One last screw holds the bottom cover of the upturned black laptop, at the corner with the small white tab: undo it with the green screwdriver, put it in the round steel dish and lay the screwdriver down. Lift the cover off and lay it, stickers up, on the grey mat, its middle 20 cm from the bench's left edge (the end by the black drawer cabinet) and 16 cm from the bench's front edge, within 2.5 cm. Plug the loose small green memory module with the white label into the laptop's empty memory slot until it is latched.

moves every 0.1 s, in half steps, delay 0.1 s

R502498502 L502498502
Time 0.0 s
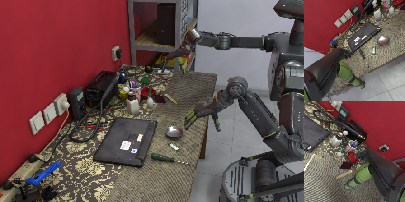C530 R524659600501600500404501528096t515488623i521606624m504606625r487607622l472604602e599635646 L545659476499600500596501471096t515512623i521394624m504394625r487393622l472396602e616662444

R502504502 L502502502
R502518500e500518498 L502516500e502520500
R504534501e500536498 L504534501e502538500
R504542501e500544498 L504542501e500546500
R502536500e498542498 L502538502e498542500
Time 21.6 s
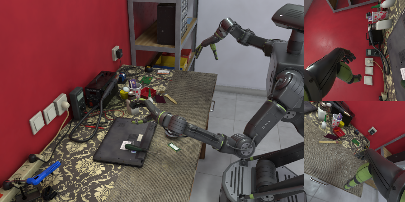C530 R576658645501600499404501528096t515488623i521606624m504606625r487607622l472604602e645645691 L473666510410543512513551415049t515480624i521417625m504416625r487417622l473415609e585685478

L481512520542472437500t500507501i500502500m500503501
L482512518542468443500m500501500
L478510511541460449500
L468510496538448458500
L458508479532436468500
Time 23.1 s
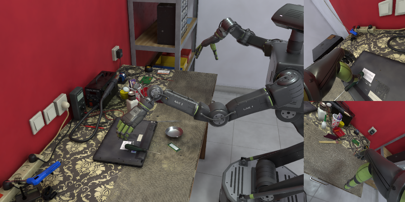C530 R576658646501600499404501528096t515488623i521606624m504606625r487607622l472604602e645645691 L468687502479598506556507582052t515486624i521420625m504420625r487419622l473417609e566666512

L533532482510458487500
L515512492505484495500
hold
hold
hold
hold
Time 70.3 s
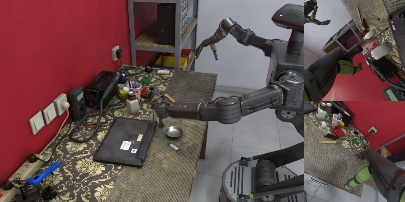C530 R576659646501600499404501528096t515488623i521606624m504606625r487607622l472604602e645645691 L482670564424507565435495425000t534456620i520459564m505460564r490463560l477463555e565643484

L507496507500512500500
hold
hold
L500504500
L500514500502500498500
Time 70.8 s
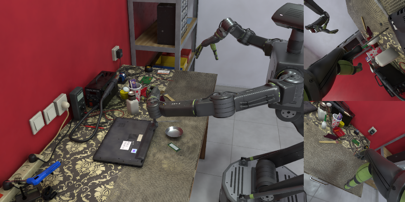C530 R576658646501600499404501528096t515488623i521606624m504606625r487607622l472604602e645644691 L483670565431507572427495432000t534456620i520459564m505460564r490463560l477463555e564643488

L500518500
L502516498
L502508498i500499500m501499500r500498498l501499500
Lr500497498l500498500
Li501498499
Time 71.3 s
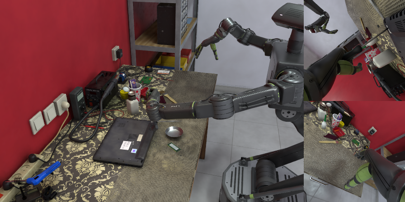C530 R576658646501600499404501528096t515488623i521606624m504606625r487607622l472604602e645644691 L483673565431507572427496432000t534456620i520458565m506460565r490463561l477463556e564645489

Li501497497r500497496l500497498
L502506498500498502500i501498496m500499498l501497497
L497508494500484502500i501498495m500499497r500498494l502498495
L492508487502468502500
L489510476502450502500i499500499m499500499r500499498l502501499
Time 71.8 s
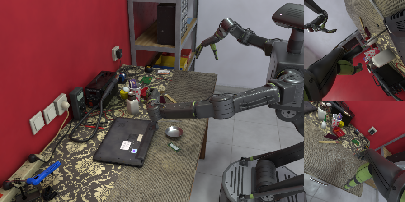C530 R576658646501600499404501528096t515488623i521606624m504606625r487607622l472604602e645644691 L482674565426508566433496426000t534456620i521458564m506460564r490463560l477462555e566645483

L489510472502438502500i498500499r500498497l501501499
L495510473500446502500i498499498r499497496l501500498
L499510480500458502500i499498497l501499497
L498510484499464504500i500498496m500499498l501498496
L500510484500466502500i501498496m501498498r500498495l501497496
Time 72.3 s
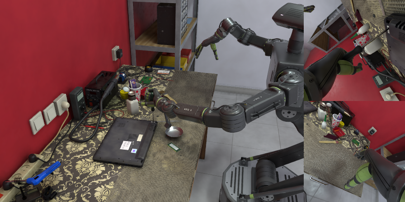C530 R576658646501600499404501528096t515488623i521606624m504606625r487607622l472604602e645644691 L478674558404508527473496404000t534456620i519459565m505460565r490463560l477463555e573653472

L502510482500464502500
L503510480499462504500
L501510478501460504500i501499499m500500499r501499498l502500500
L503510476502454502500i501499498r501498498e528600548
L507510473500442502500i502498497r501496497
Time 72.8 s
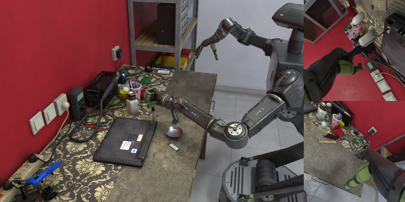C530 R576658646501600499404501528096t515488623i521606624m504606625r487607622l472604602e645644691 L478674551400508494506496400000t534456620i520458565m505460565r490463560l477463555e579677478

L510510467499432504500i501498496m500500498r501497496l502498498
L516510466499426504500i501498495m500499497l501498497
L520510468500426502500i500498495r500498495l501497496
L524510471500426502500
L529510476498426504500
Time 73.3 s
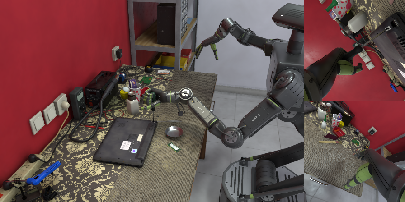C530 R576658646501600499404501528096t515488623i521606624m504606625r487607622l472604602e645644691 L482674540427509432568496427000t534456620i521458564m505460564r491463560l477463555e582692503

L531510480498426504500e484488591
L532508484498426502500i499499499m500499500r499498498l501500499e477470586
L534508486496428501500r498497497l500500498
L533508492496430501500i499498498r498497496
L533508496496434501500i500498497r499498495l500499497
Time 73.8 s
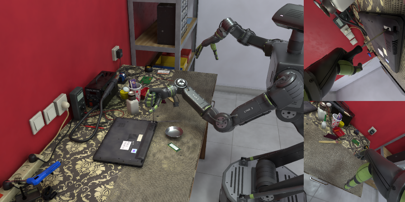C530 R576658646501600499404501528096t515488623i521606624m504606625r487607622l472604602e645645691 L493674535484509402599496484000t534456620i520458565m505460565r489463560l476463555e577683528

L531508498496440501500i500498496m500499498r500498494l501498496e476422576
L523498497496454499500i501498495m500499497r501498494l502497496e479422554
L515484496496472499500e484442530
L506476497496492499500i501500499m500500499r501499499l502499500e492476503
L501474496498508502500i501499499r500497498
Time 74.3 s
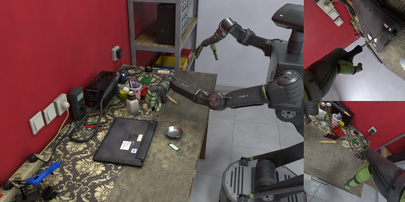C530 R576659646501600499404501528096t515488623i521606624m504606625r487607622l472604602e645645691 L498673535518507402598496518000t534456620i521458564m505460564r490463560l477463555e572668539

L490484497500528502500i501499498
L478492499500550500500i500498497r500497496l501499497
L474498499500560498500i499498496m500499498r500498495l500498496
L472500500500568498500i499498495m501498497r500498494l500498495
L463500509500588500500
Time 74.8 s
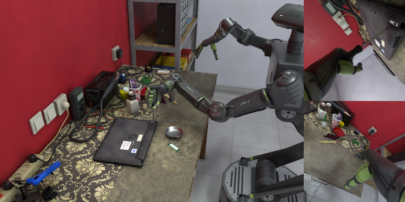C530 R576658646501600499404501528096t515488623i521606624m504606625r487607622l472604602e645645691 L491670536472507404596496472000t534456620i520458564m506460564r490463560l477463555e574682520

L457500519500604500500
L462498529500610500500i501499499m499500500r500499498l502499500
L471496537500608498500r499498498
L481496538502598498500m498500500r499497497
L487496539502590498500i501498497m499500498l501498497e490408390
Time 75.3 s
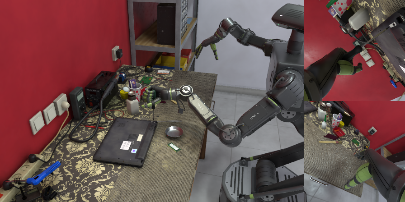C530 R576658646501600499404501528096t515488623i521606624m504606625r487607622l472604602e645645691 L479670547405507469531495405000t534456620i521458565m505460565r490463561l478463556e579682484

L492496529502574498500i500498496r500497495l501498496e481392415
L496496514502552498500m501499497r500498494l501498495e481398445
L500496512502540498500
L500494512502536498500
L499494508502534498500
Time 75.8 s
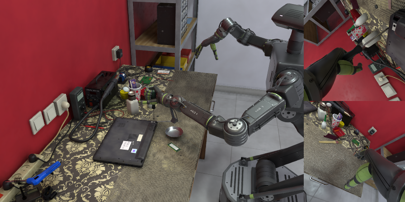C530 R576658646501600499404501528096t515488623i521606624m504606625r487607622l472604602e645645691 L479670556401507516484495401000t534456620i521458564m505460564r490463560l477463555e574656471

L499494508502534500500e478420513
L500494512500536500500i500500499m500499500r500499499l501499500e476446527
L508496519498546498500i500499498r500498498e475470537
L513496522498556498500r500497497l500499499
L517498524498558498500i499498497m501499499l500499497
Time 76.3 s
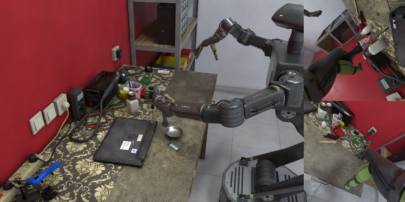C530 R576659646501600499404501528096t515488623i521606624m504606625r487607622l472604602e645645691 L481670562417507556444496417000t534456620i521458565m505460565r490463561l477463556e568643478

L514496520500548500500i499498496m501499498r500497495l500498496
L509498511500524500500i499498495m501499497r500498494l501498495
hold
hold
Li502499499m499500500r500498498l502499500
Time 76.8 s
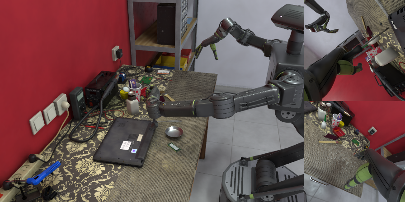C530 R576658646501600499404501528096t515488623i521606624m504606625r487607622l472604602e645645691 L483670565431508572427496431000t534456620i520458564m506460564r490463560l477463554e565643487

Li503499499m498500500
Li503498499r499497497
L502506500i501498497m499499498r499497496l501498498
L504516501500502498500i500498496r499498495l501498496
L504518501i498498495m501498497r500498494l501498495
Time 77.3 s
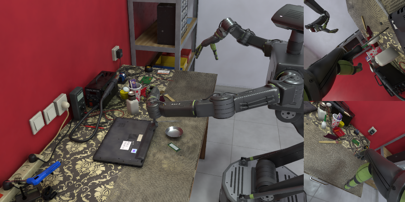C530 R576658646501600499404501528096t515488623i521606624m504606625r487607622l472604602e645645691 L483671565431507572427496431000t534456620i522458565m504460565r490463561l478463556e564645488

L502516500500500500500
L502508498
L502506498i500500499m501500500r500498498l500499499
Lr500497497
Li500499498
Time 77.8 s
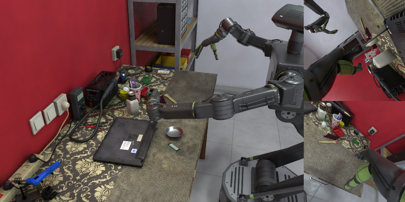C530 R576658646501600499404501528096t515488623i521606624m504606625r487607622l472604602e645645691 L483674565432508573427496432000t534456620i521459565m506460565r490463561l477463555e564646489

L500506498500498502500i500498497m501500498r501497495l501499497
L497506494502486502500i500498496m500500497
L492508485502470502500r501498494l502498496
L489510476502452502500
L489510472501438504500
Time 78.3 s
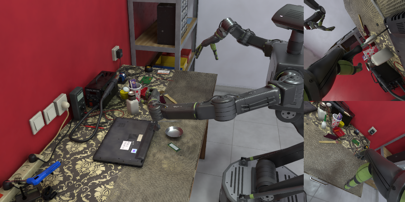C530 R576658646501600499404501528096t515488623i521606624m504606625r487607622l472604602e645645691 L481674563421508561439497421000t534456620i521458564m506460564r491463560l477463555e567645480

L493510473499444504500i500500499m500499500r499499498l501499499
L497510477500456502500m499498500r498498498
L498510482500462502500i500499498r498497497
L500510482500462502500i500498496m499498499r499497496l501499497
L503510480499460504500m500498498r500497495l501498496
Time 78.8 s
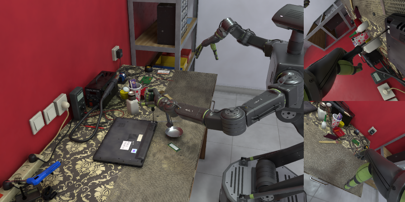C530 R576658646501600499404501528096t515488623i521606624m504606625r487607622l472604602e645645691 L478674556403509520479496402000t534456620i520459565m505459565r489463561l477463556e574658471

L503510476499458504500i500498495m501499497r501498494
L501510474500456502500e529602538
L504510472501448504500e527594556
L508510469499436504500e525594576
L514510466499428504500e519584591
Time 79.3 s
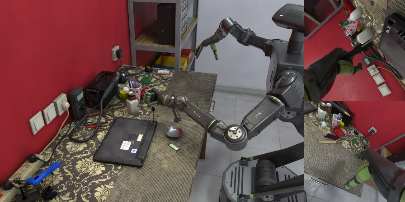C530 R576658646501600499404501528096t515488623i521606624m504606625r487607622l472604602e645645691 L478674549403508479521496402000t534456620i520458564m506459564r490463560l477463555e580682482

L518510466499426504500i500500499m500501500r500499499l502500500e512564598
L522510471498426504500i501499499r500498498e503540601
L526510473498426502500m500500499r500497497l502499499
L529510477498426502500i501498497r500497496l501498497
L533510482496426503500i500498496m499499497r501498495l501497496e484484593
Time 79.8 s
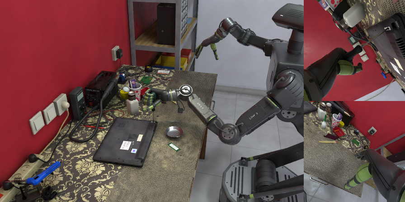C530 R576658646501600499404501528096t515488623i521606624m504606625r487607622l472604602e645645691 L484674538437509423577496436000t534456620i521458565m506460565r490463561l477463556e580690509

L534508486496428503500i500498495m499498497r501498494e478468590
L534508488496428501500
L533508494496432501500
L531508498494438501500i499500499m501500500r499498498l501500499
L526504499494446499500i499499498m502500500r498498497e484424575
